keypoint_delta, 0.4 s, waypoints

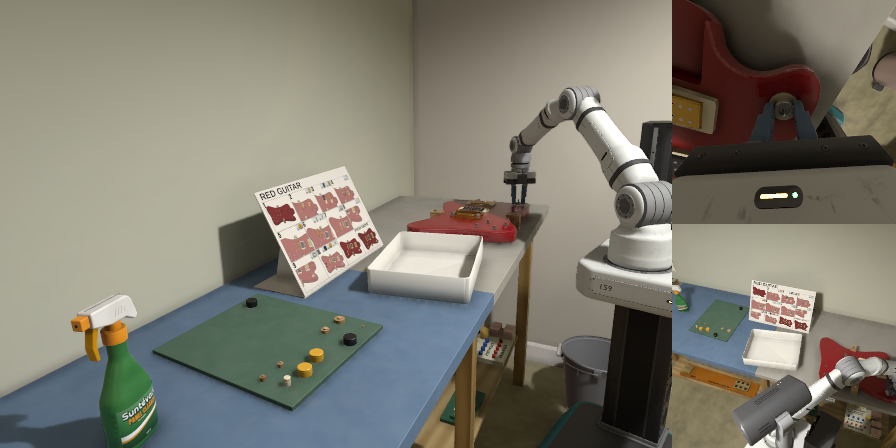R 709 437 1797, 0 100 0, 100 0 -9, 25. Base. Camera 501, -1 26 96, 100 5 0

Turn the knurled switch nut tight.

R499500500508500501493500500 B500500500
